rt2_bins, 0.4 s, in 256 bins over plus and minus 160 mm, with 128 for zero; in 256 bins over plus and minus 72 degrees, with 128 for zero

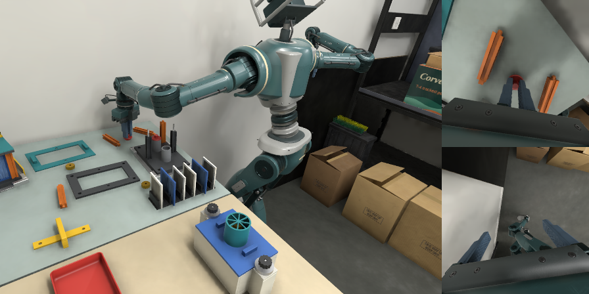R 101 -469 216, 0 0 -100, -98 -18 0, 110. L 414 466 24, -1 0 -100, 23 -97 0, 13. Base. Camera -506 1112 613, 50 -72 -49, -78 -61 11

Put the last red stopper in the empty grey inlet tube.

0 128 128 128 128 128 128 0 125 128 135 128 128 128 255 128 128 128
